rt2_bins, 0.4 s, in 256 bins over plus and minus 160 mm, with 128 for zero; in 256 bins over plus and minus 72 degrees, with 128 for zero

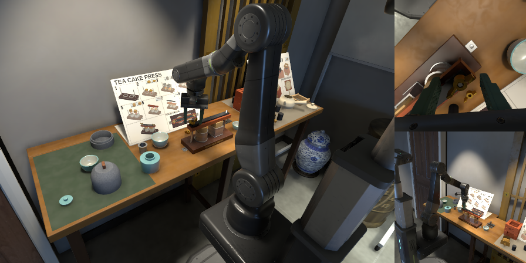R 465 -42 945, 0 0 -100, 59 81 0, 54. Base. Camera -210 476 1472, 64 -52 -56, -59 -81 7

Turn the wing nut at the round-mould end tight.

0 128 128 128 128 128 218 129 128 128 128
